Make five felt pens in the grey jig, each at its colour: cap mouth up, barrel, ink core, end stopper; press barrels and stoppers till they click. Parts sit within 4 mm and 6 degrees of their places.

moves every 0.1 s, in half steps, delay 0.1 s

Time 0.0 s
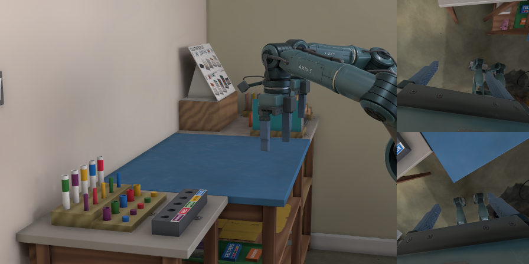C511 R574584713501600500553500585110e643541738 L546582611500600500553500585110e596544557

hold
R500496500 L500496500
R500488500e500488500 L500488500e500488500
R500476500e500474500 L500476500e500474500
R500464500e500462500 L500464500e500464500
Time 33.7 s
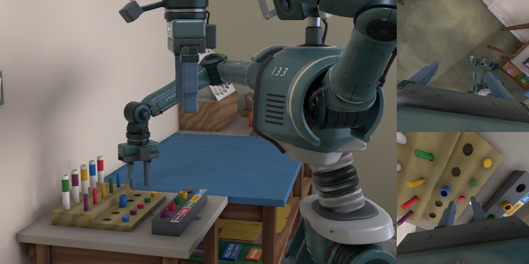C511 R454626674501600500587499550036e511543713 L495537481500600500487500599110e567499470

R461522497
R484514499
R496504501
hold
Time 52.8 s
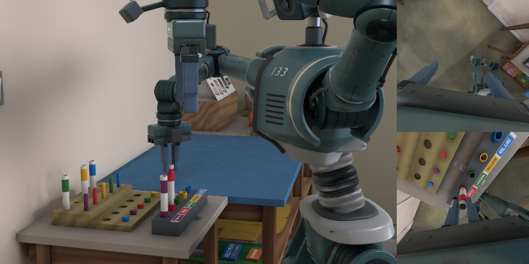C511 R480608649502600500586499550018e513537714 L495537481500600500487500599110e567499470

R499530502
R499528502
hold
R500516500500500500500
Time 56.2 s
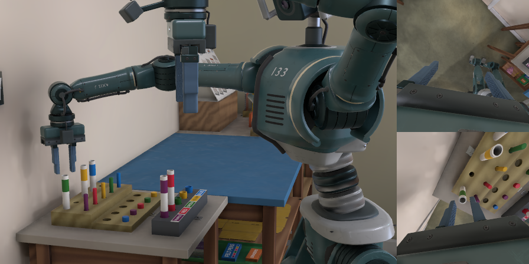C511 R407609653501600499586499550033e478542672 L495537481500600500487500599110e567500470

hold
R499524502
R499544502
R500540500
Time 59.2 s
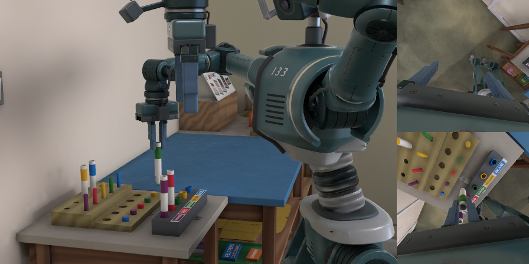C511 R474595661501600500586499550017e522537718 L495537481500600500487500599110e567499470

R543532504
R518518501
R506506502
hold
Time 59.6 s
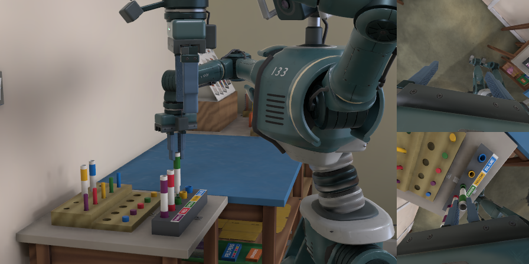C511 R484602662501600500587499550018e530541721 L495537481500600500487500599110e567499470

hold
R498510501
R498522501
R499534502
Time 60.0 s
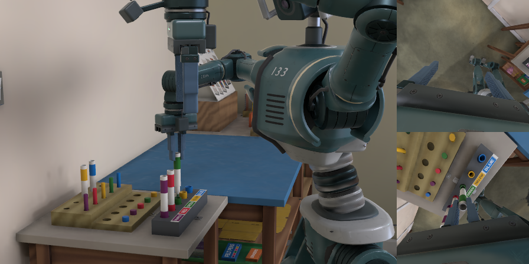C511 R484603663501600500587499550018e530542721 L495537481500600500487500599110e567499470

R500540500
R500536500
R500530500
R500526500
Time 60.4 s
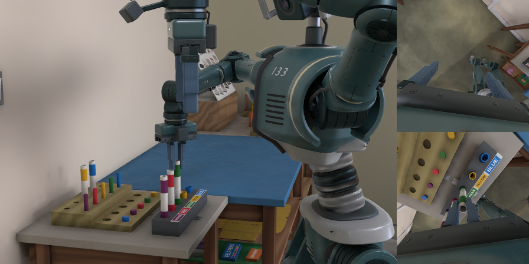C511 R484610663501600500586499550018e529542721 L495537481500600500487500599110e567499470

R500526500
R500520500
hold
hold
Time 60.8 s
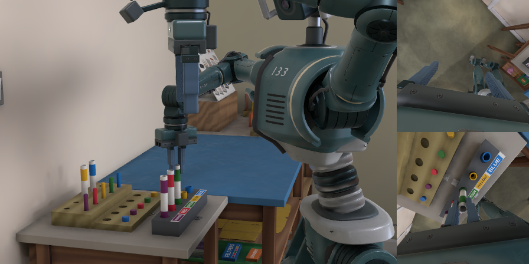C511 R484612663501600500587499550018e528543721 L495538481500600500487500599110e567499470

hold
R501506502
R501502502498500499510
R500500500500500500509
hold
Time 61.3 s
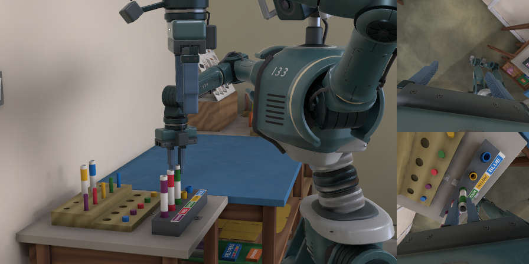C511 R484612663501600500586499550018e529543721 L495538481500600500487500599110e567500470

hold
hold
hold
R500470500500500500507
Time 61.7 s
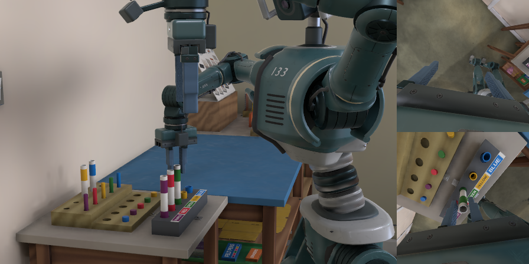C511 R484612663501600500587499550027e528543721 L495537481500600500487500599110e567499470

R496438501
R472422509
R445430517e481476492
R414454523e460472486
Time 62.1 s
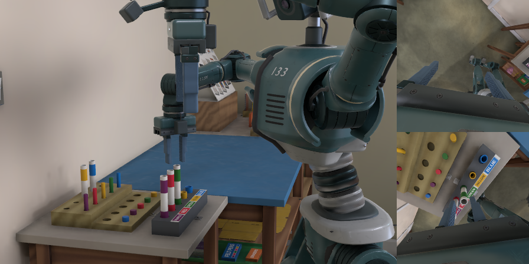C511 R482602663501600500586499550034e529542721 L495537481500600500487500599110e567499470

R396480528e446472478
R390500528500500500500e440474472
R387508529
R387512529
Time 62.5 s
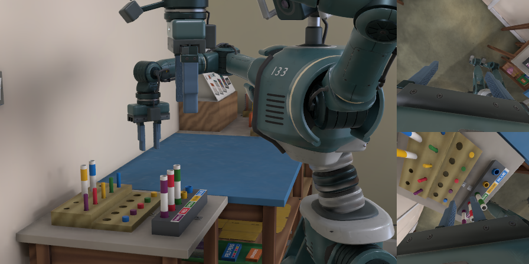C511 R462596669501600500586499550034e519536717 L495537481500600500487500599110e567499470

R389518530
R389524530
R389528530
R389532530
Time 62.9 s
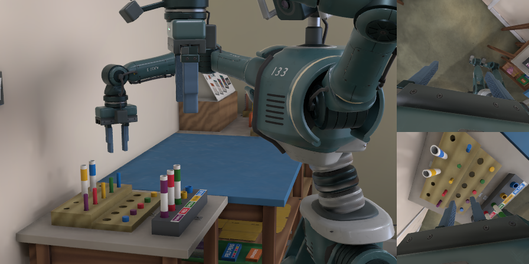C511 R438599675502600499587499550034e504534708 L495537481500600500487500599110e567499470

R396536528
R421536520
R450532512
R477520508
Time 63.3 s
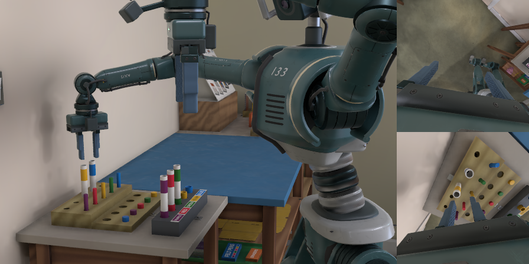C511 R418606680502600499587499550034e490538693 L495538481500600500487500599110e567499470

hold
hold
R500502500
R500506500
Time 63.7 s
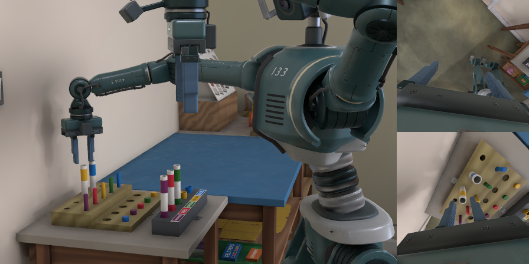C511 R415608681501600500587499550034e488540691 L495537481500600500487500599110e567499470

R500524500
R500542500
R500538500
R500522500500500500467
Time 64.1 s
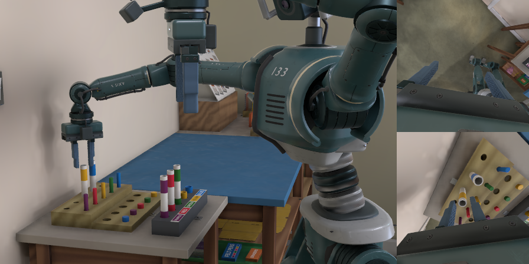C511 R415613681501600500587499550034e487542690 L495537481500600500487500599110e567499470

hold
R500500500
hold
hold
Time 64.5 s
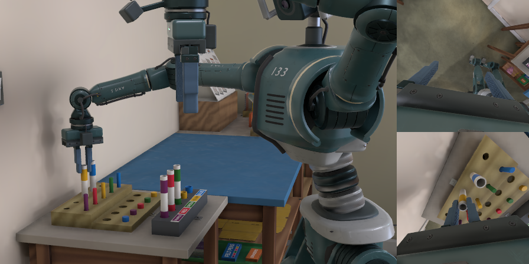C511 R415616681501600500587499550018e487544690 L495537481500600500487500599110e567499470

hold
hold
R499468502e505480504
R499434502e507464506
R504404499e512450510
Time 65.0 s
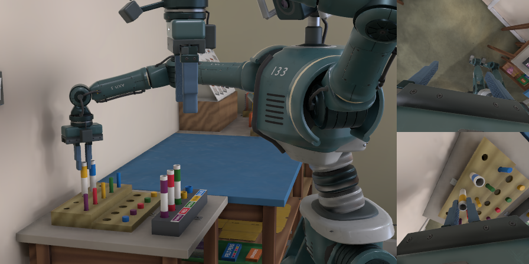C511 R415611681501600500587500550018e487542690 L495537481500600500487500599110e567499470

R515396498
R540400497
R571420498
R597448495
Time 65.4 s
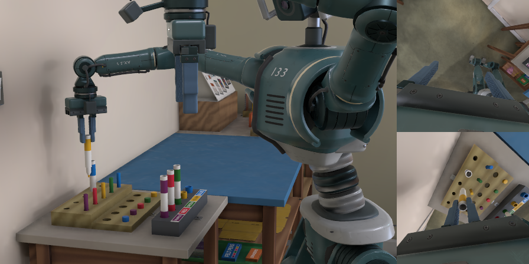C511 R420591681501600500586500550018e492532695 L495538481500600500487500599110e567500470

R611476493
R617496493
R617508493
R615518492
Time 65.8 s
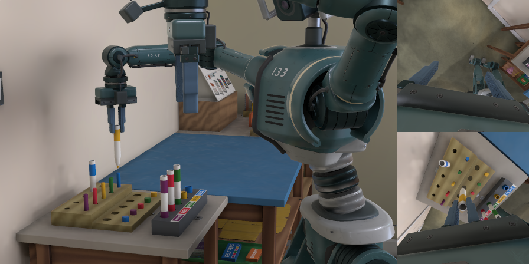C511 R443586680500600500586500550018e509531710 L495537481500600500487500599110e567500470

R615526492
R613532492
R612536494
R611544493
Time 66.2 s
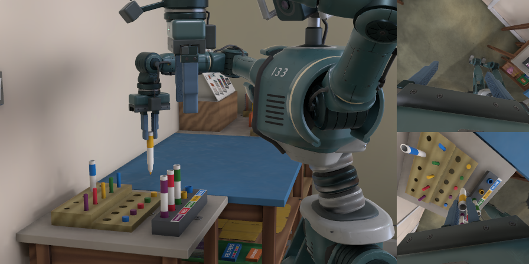C511 R467591678500600500586500550018e526538720 L495537481500600500487500599110e567500470

R604548493
R577544494
R549536496
R523522499
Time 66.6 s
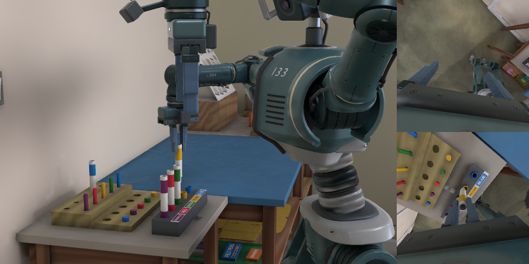C511 R486600677500600500587500550018e543547724 L495537481500600500487500599110e567500470

hold
R500500500
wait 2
R498510499
R498522499
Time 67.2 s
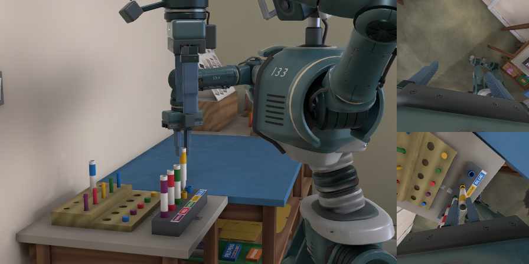C511 R488602677501600500587499550018e546548724 L495537481500600500487500599110e567500470

R500534500
R500540500
R500536500
R500530500
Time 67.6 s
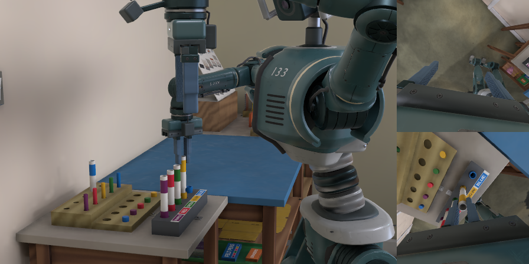C511 R488609676501600500587499550018e545547724 L495537481500600500487500599110e567500470

R500530500
R499528502
hold
hold
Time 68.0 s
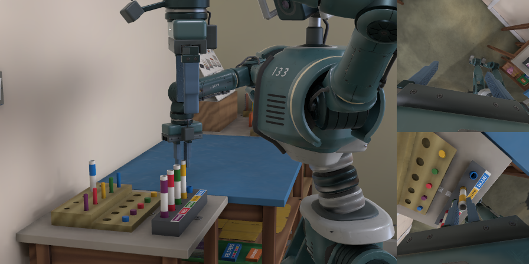C511 R488611676501600500586499550018e544547724 L495538480500600500487500599110e567500470

hold
R501510502
R502504501498500499510
R502502501498500499509
hold
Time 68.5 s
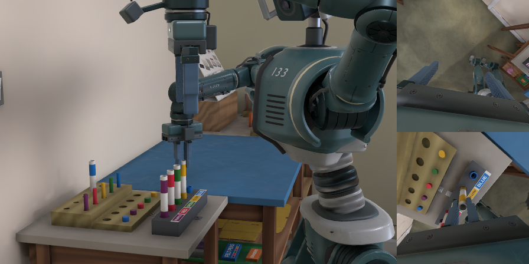C511 R488611677501600500587500550018e545547724 L495538481500600500487500599110e567500470

R500500500
hold
hold
hold
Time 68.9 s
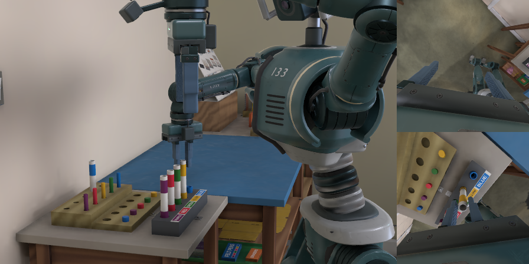C511 R488612677501600499587500550027e545547724 L495537481500600500487500599110e567500470

hold
R500472500500500500507
R495446503e502506499
R468442509
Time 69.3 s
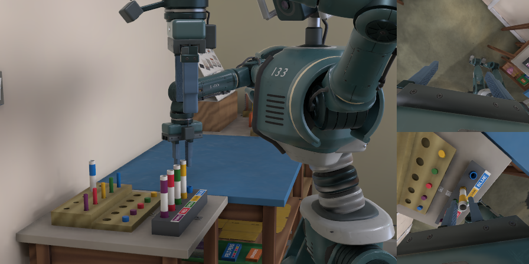C511 R488610677501600499587500550027e545547724 L495537481500600500487500599110e567500470

R434458518
R407478525
R396494528e424462482
R392504528e421458477
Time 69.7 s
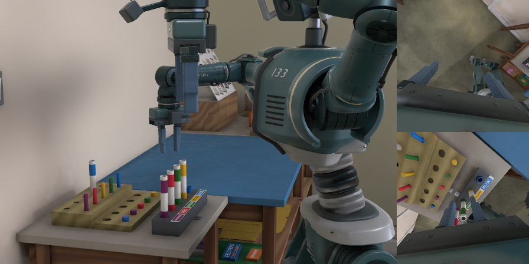C511 R476600680501600499586500550034e537545723 L495537481500600500487500599110e567500470

R392506528
R391508530
R391510530
R391514530
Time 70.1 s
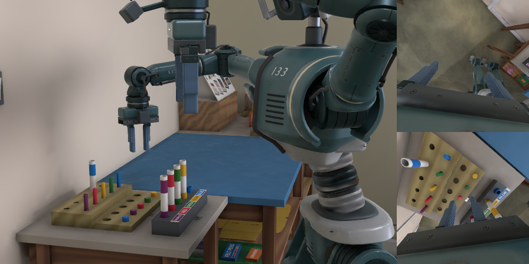C511 R453601686502600499587499550034e520537717 L495538481500600500487500599110e567499470

R392516528
R393520529
R398522528e417506428
R423524521e431512436
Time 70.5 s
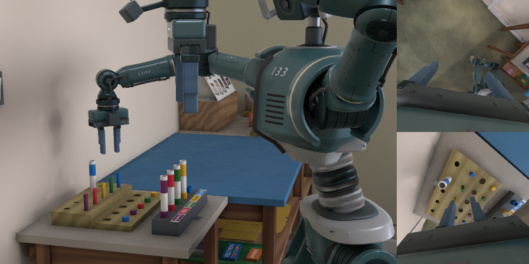C511 R430604692502600499587499550034e502536706 L495537481500600500487500599110e567499470

R450522512e457520456
R479516508e481514480
hold
R499502502
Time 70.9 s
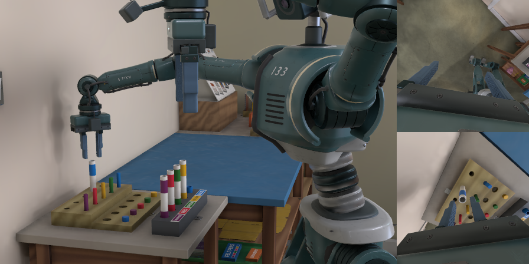C511 R419609695501600499587500550034e491539696 L495537481500600500487500599110e567499469

hold
R500504500
R500524500502500501500
R499542502
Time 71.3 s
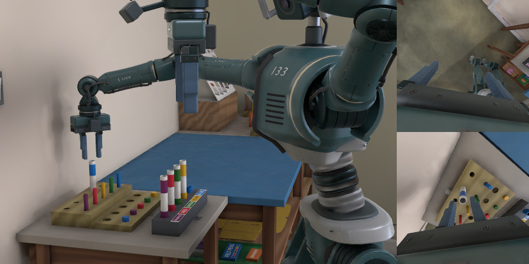C511 R418609695501600499587500550034e491539696 L495537481500600500487500599110e567499469

R500538500
R500520500500502500466
hold
hold
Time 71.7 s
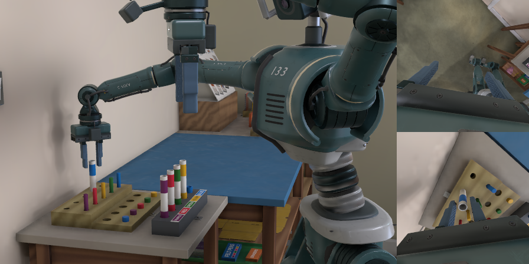C511 R418616695501600500587499550029e491542695 L495537481500600500487500599110e567499469

hold
hold
R500474500
R500444500
